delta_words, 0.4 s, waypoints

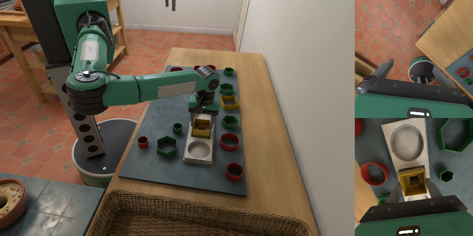R 98 575 616, 0 100 0, -99 0 17, 65. L -48 367 1556, 0 100 0, 39 0 -92, 110. Base. Camera 1448, 0 66 75, 100 0 0

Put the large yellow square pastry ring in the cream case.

R down 11 close 5 L right 0 tipaway 0 B500500500
